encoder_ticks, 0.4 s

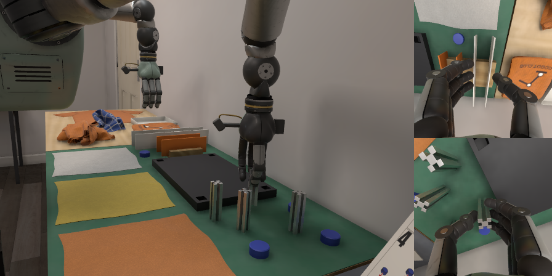R joints 113 43 -124 116 -66 6 94, 472 -229 81, 1 0 -100, 41 91 1, 16, tips 0 -16 145, 23 11 146, 0 17 147, -23 11 146. L joints 137 68 -130 129 -83 15 56, 401 350 174, 1 -1 -100, 0 100 -1, 33, tips 0 26 145, 23 -24 147, 0 -24 147, -23 -24 147. Torso joints 656. Base. Camera 66 -795 330, 44 87 -23, 90 -44 4
3333,2538,633,3374,1297,2120,3122,16,0,-16,145,23,11,146,0,17,147,-23,11,146,3605,2823,566,3513,1108,2216,2684,33,0,26,145,23,-24,147,0,-24,147,-23,-24,147,656,0,0,2048

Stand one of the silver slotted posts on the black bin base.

3374,2487,683,3362,1258,2191,3145,1,0,-14,144,23,12,146,0,12,145,-23,12,146,3605,2822,566,3512,1108,2217,2684,33,0,26,145,23,-24,147,0,-24,147,-23,-24,147,655,0,0,2048
